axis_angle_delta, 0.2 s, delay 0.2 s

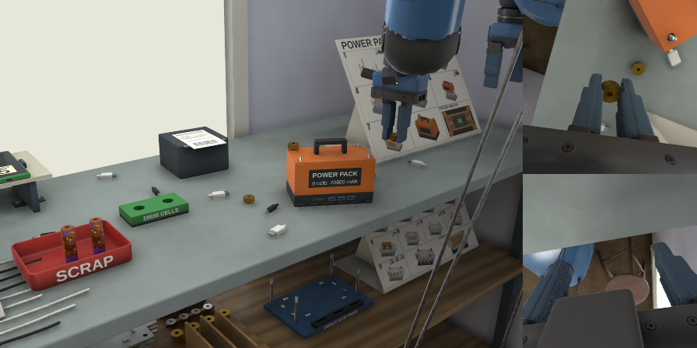R 351 -443 188, 0 0 -100, 0 -100 0, 94. L 384 -123 110, 1 0 -100, 97 25 1, 20. Base. Camera -272 706 417, 75 -56 -36, -60 -80 0

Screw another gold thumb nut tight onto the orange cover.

right position: 0.0 0.0 0.0
left position: -0.4 1.9 2.4; rotation: 0.00 0.01 1.00 37.3; gripper: 1.2
base: 0.0 0.0 0.0
